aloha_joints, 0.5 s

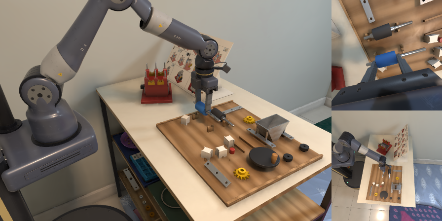R joints 25 50 69 0 61 -12, 551 -228 948, 1 0 -100, -23 -97 0, 55. Torso joints 550. Base. Camera -93 -790 1423, 54 67 -51, 76 -65 -3
[0.436, 0.874, 1.204, 0.004, 1.057, -0.205, 0.50, 0.550, 0.000, 0.000, 0.000]

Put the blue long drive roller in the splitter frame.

[0.288, 0.684, 1.217, 0.010, 1.236, 0.047, 0.42, 0.550, 0.000, 0.000, 0.000]
